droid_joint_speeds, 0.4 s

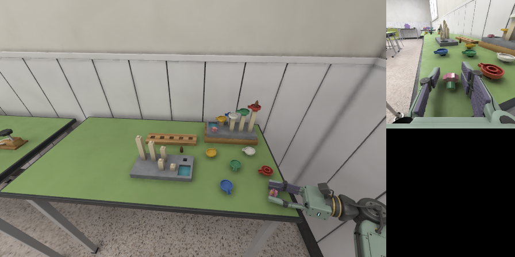R joints 114 59 -75 85 -42 100 -81, 515 -325 25, 47 86 -19, 88 -48 0, 47. Torso joints 585. Base. Camera 243 -8 530, 80 -8 -59, -10 -100 0

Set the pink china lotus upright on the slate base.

[0.03, 0.33, -0.05, 0.28, -0.27, -0.13, 0.14, 0.60, 0.001, 0.000, 0.000, 0.000]
